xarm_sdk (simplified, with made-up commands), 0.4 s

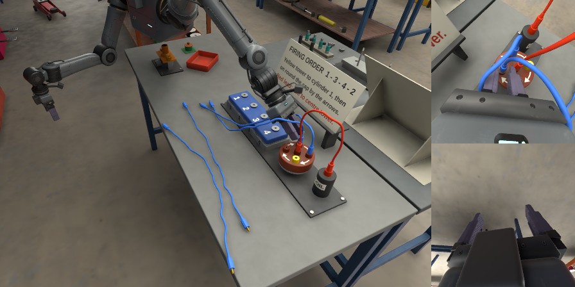R 576 -188 673, 0 0 -100, 0 -100 0, 94. L 68 873 921, -9 71 -70, 99 12 0, 22. Base. Camera 745 1220 1553, -49 -54 -69, -74 67 0
right.set_servo_cartesian([576.4, -188.2, 672.7, -180.0, 0.0, 0.0])
right.set_gripper_position(850)
left.set_servo_cartesian([68.2, 872.8, 921.2, 179.9, -45.6, 97.1])
left.set_gripper_position(203)
base.move(0.0, 0.0, 0.0)

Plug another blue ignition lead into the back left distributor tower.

right.set_servo_cartesian([576.4, -188.4, 672.3, -180.0, 0.0, 0.0])
left.set_servo_cartesian([83.8, 835.9, 962.6, 182.8, -45.1, 92.6])
left.set_gripper_position(294)
